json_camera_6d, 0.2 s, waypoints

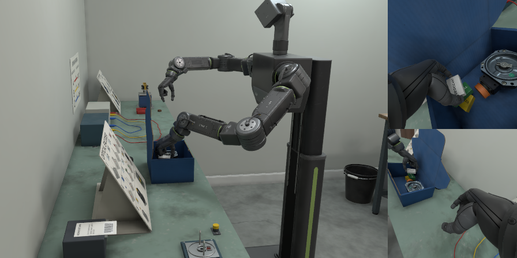R -131 -151 2032, 15 99 5, -78 15 -60, 25, tips 13 13 104, 12 66 105, 5 37 62, -8 34 56, -18 33 50. L -124 118 1685, -2 89 46, 100 2 1, 29, tips 12 -10 104, 12 -65 105, 5 -38 52, -9 -36 47, -18 -35 43. Base. Camera 655, 2 -96 -26
{"right": {"position": [-0.131, -0.151, 2.032], "rotation": [0.603, -0.052, -0.796, -0.784, 0.147, -0.603], "gripper": 0.025, "thumb": [0.013, 0.013, 0.104], "index": [0.012, 0.066, 0.105], "middle": [0.005, 0.037, 0.062], "ring": [-0.008, 0.034, 0.056], "little": [-0.018, 0.033, 0.050]}, "left": {"position": [-0.124, 0.118, 1.685], "rotation": [-0.001, -0.458, 0.889, 1.000, 0.016, 0.009], "gripper": 0.029, "thumb": [0.012, -0.010, 0.104], "index": [0.012, -0.065, 0.105], "middle": [0.005, -0.038, 0.052], "ring": [-0.009, -0.036, 0.047], "little": [-0.018, -0.035, 0.043]}, "base": [0.000, 0.000, 0.000]}

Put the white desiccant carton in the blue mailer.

{"right": {"position": [-0.131, -0.151, 2.032], "rotation": [0.603, -0.051, -0.796, -0.784, 0.148, -0.603], "gripper": 0.025, "thumb": [0.013, 0.014, 0.104], "index": [0.012, 0.066, 0.105], "middle": [0.005, 0.036, 0.062], "ring": [-0.008, 0.034, 0.056], "little": [-0.018, 0.033, 0.049]}, "left": {"position": [-0.124, 0.137, 1.692], "rotation": [-0.001, -0.458, 0.889, 1.000, 0.018, 0.010], "gripper": 0.014, "thumb": [0.013, -0.023, 0.103], "index": [0.013, -0.053, 0.103], "middle": [0.005, -0.038, 0.052], "ring": [-0.009, -0.035, 0.047], "little": [-0.018, -0.035, 0.043]}, "base": [0.000, 0.000, 0.000]}
